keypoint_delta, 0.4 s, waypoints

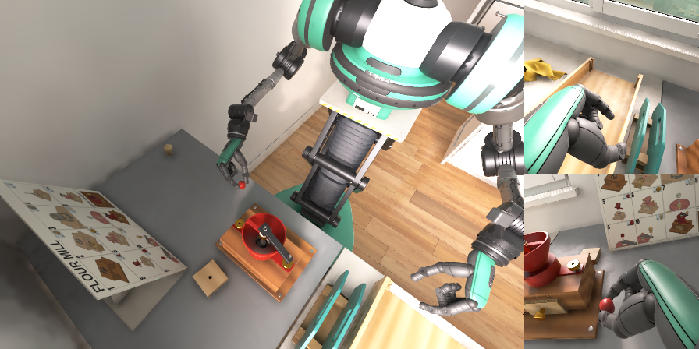R -35 671 429, 43 67 -61, -81 0 -58, 8, tips 15 29 124, 16 60 126, 6 44 65, -10 41 58, -21 41 52. L 356 554 101, -71 70 2, 2 0 100, 24, tips 15 -20 124, 15 -74 125, 6 -43 74, -10 -40 66, -22 -39 60. Base. Camera 775, 4 82 57, 100 -5 0

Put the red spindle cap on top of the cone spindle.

R524431432495500496508500505t502518495i503482493m500501498r500501499l500501499 L500500500500500505500500496t500500500i500500500m500500499r500501500l500500500 B500500500
